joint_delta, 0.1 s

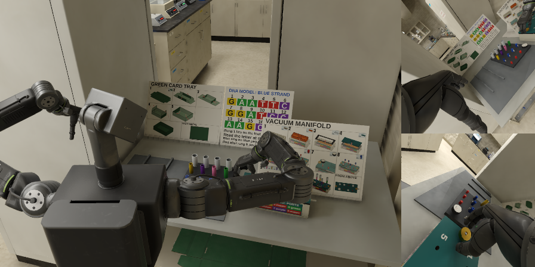R joints 72 77 -79 89 121 -67 -70, 473 -373 904, 0 1 -100, 30 95 1, 38, tips 12 11 104, 19 63 105, 5 62 105, -8 34 50, -18 33 46. L joints 145 68 -107 126 106 -75 35, 399 205 1174, 0 0 -100, -91 42 0, 81, tips 13 10 103, 18 -89 104, 3 -90 105, -11 -90 102, -24 -88 86. Torso joints 683. Base. Camera -674 -291 1780, 86 6 -50, 5 -100 -4

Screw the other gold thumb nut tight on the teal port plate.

R522524520505502468526500t500501500i500501500m500502500r499500503l500500502 L500500500501500500500500
